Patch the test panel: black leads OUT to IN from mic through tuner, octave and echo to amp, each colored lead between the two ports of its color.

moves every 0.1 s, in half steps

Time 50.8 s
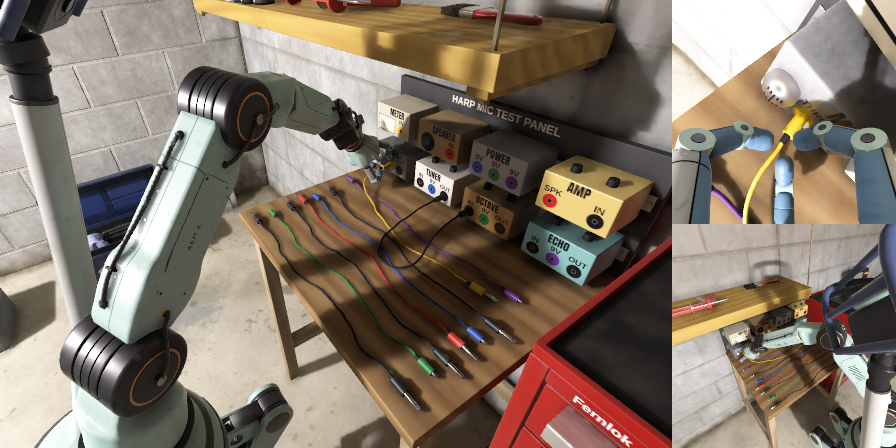C537 R523623480547575547577492437022t500481633i516509633m484510633e459543378

R485484483t500496500i504503500m496502500
R476474475t500488502i513508505m487508505
R467470471t500484509i519511513m481511513
R457462467t500479513i518510513m482510513
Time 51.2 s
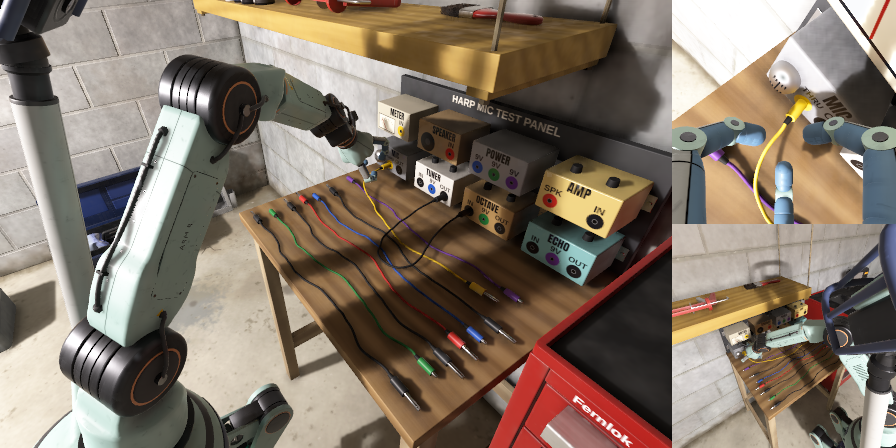C537 R518618475547575547577492436047t500469636i528516638m472516638e456537373

R454460465498500500500
R461464462493494497500
R470470457483484493500i501501501m499501501
R489480453470472488500
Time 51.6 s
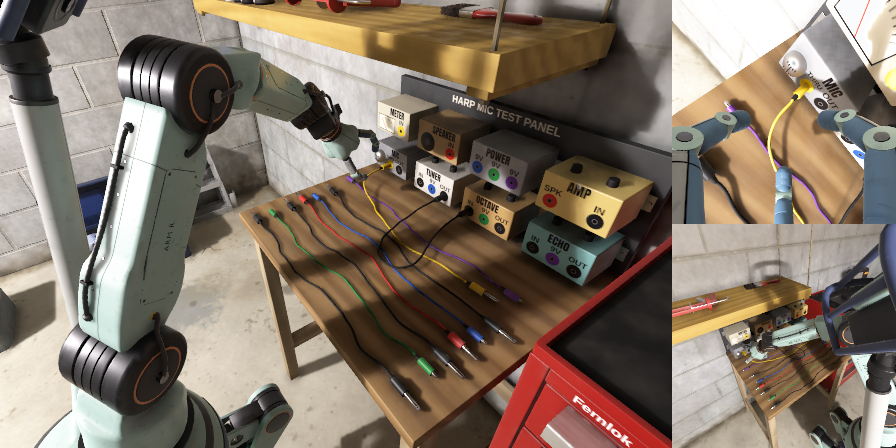C537 R509610466547576545580485442074t500455647i539523646m461522646e451529363

R508492449456462483500t500485500i495497495m505497495
R525502444445448479500t500497501i490494488m510494488
R537506438439438478500t500509495i489494487m511494487
R544508431436434482500t500511498i490494491m510494491
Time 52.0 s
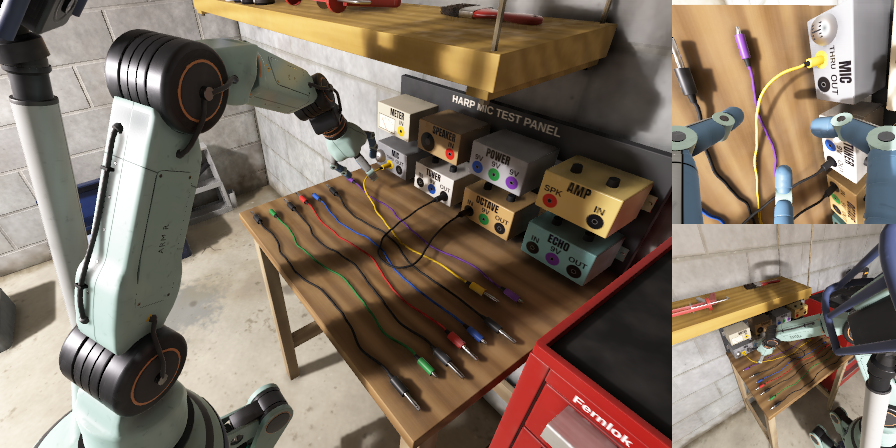C537 R514610454545584532589458485062t500451646i530517637m470517637e451528360

R546510430434432485500t500510494i491495496m509495496
R546510430435430487500t500509493i491495499m509495499
R547512426436428492500t500512489i495497499m505497499
R547512426438430496500t500512492i495497500m505497500
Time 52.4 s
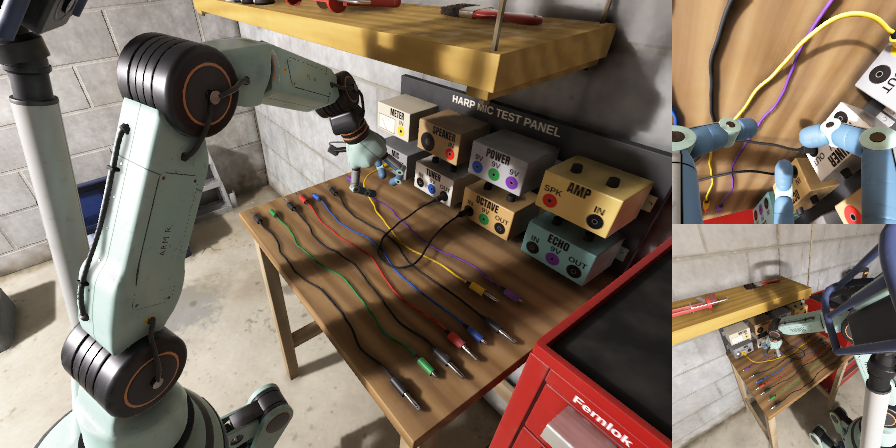C537 R524612437542590512575458552038t500466637i521512633m480512633e454529359

R547512428439430500500t500508495i496498499m504498499
R547512428438426504500t500506499
R547512426439426509500t500505500i498499500m502499500
R549512424440428513500t500506500
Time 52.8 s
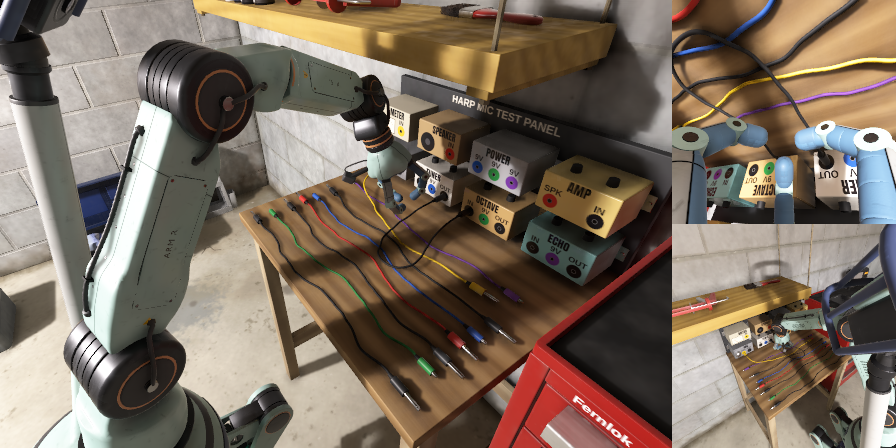C537 R534615420538592492533495594026t500475633i517510632m483510632e458531360

R550514420442428517500t500503499i498499499m502499499
R553514417443428521500t500504498i495497497m505497497
R553514415444430524500t500501499i498499499m502499499
R550512420450438525500t500503499i496498498m504498498
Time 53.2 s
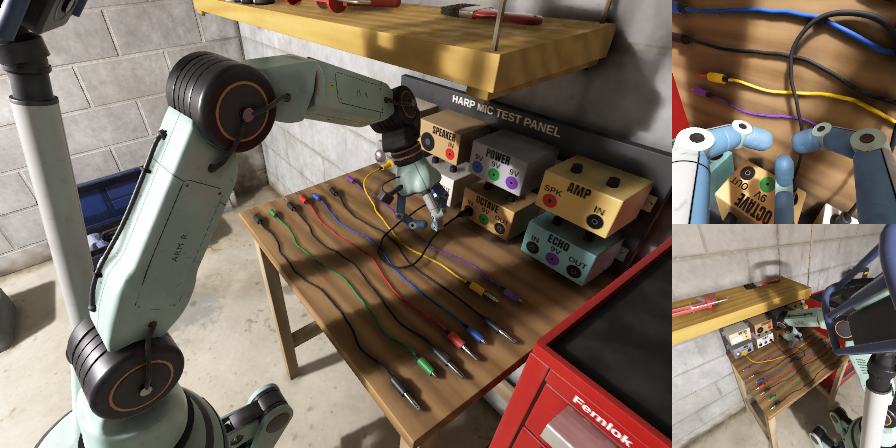C537 R546618401534590472478536590018t500480632i514508631m486508631e465535361

R544512431457448522500t500501501i503501502m497501502
R532508451470462517500
R519506467479476512500
R509502483491488506500
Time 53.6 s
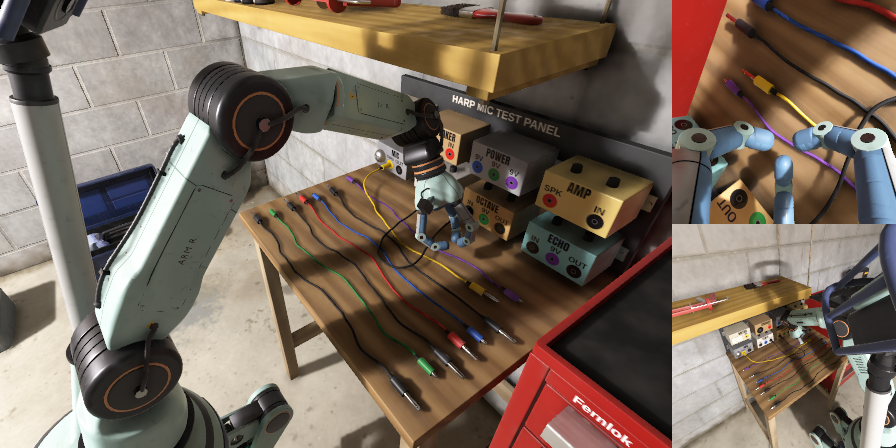C537 R553619389532586461447551568021t500481632i516509632m484509632e469538361

hold
hold
hold
R504504489500502500500t500502499i498499499m502499499
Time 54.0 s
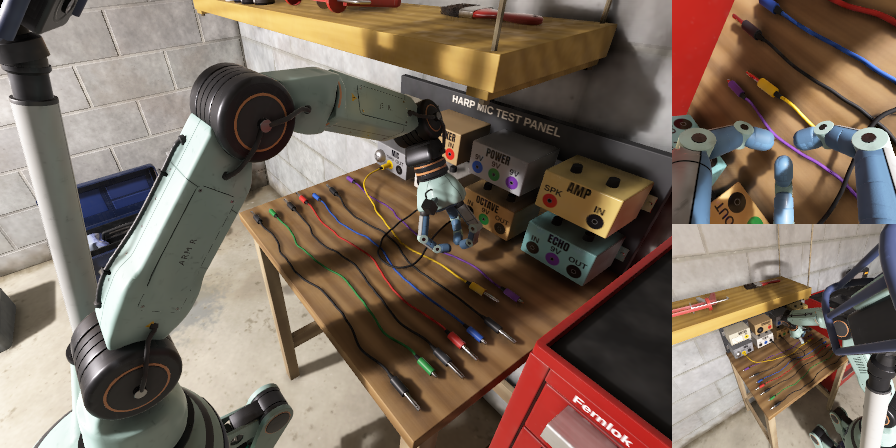C537 R553620388532586460446551567021t500481632i516509633m484509633e470538361

R510510471498504500500t500504498i495497497m505497497
R515520452498506500500t500502500i498499499m502499499
R520526441500508498500t500503499i495498498m505498498
R519530447500506498500t500500501i500500501m500500501
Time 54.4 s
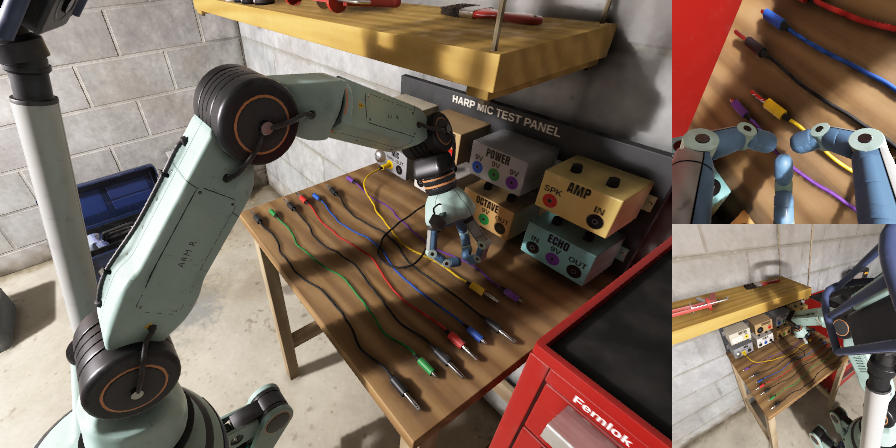C537 R557624379531586459449552569015t500484632i513507631m487507631e471538359

R513532464500504500500t500502499i496498499m504498499
R508530481t500499501i502501502m498501502
R503526493
R500516498
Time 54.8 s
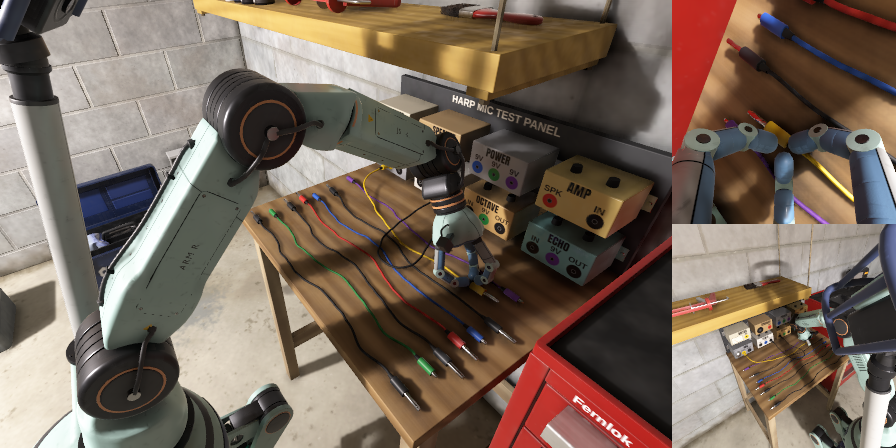C537 R559630374530586458450552570014t500484632i513507632m487507632e474539358

R500508500
R498504500
hold
R500504500t500500501
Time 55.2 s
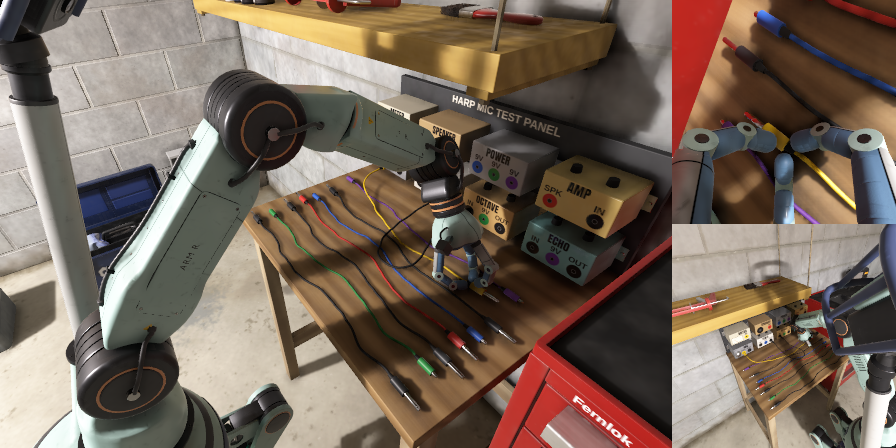C537 R558631374530586458450552570016t500483632i514508633m486508633e474540358

hold
hold
Rt500499501i497498500m503498500
Ri496498500m504498500
